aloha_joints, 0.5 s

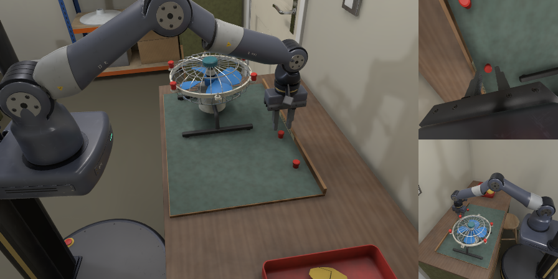R joints -12 71 40 0 68 -85, 685 131 878, 0 0 -100, -99 -12 0, 31. Torso joints 553. Base. Camera 474 -633 1465, -1 77 -64, 100 -2 -4
[-0.205, 1.242, 0.705, 0.001, 1.190, -1.487, 0.29, 0.553, 0.000, 0.000, 0.000]

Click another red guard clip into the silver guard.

[-0.205, 1.285, 0.699, 0.001, 1.153, -1.487, 0.29, 0.553, 0.000, 0.000, 0.000]
